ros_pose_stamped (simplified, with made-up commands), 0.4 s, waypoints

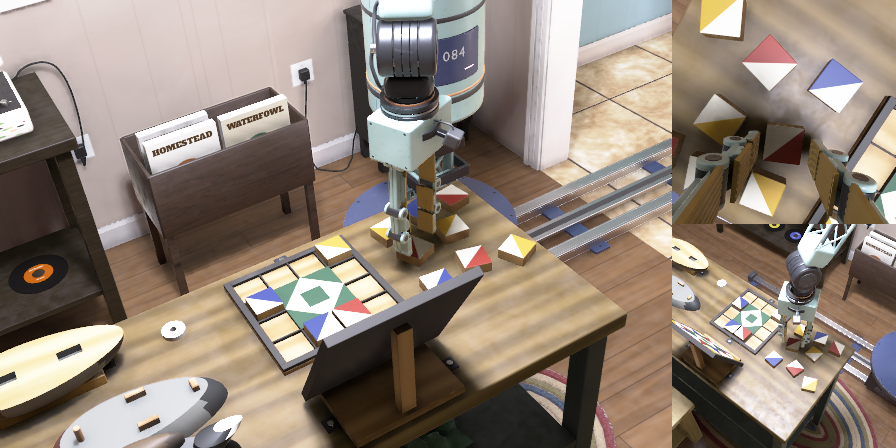R 622 -444 57, 0 0 -100, 38 -93 0, 60. Camera 1565 -1041 944, -71 34 -61, 49 87 -9
pose: {position: {x: 0.6215, y: -0.4441, z: 0.0575}, orientation: {x: 0.981, y: 0.192, z: 0.000, w: 0.001}}
gripper: {position: 0.0599}

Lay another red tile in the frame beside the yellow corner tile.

pose: {position: {x: 0.6219, y: -0.4445, z: 0.0367}, orientation: {x: 0.981, y: 0.191, z: 0.000, w: 0.001}}
gripper: {position: 0.0429}
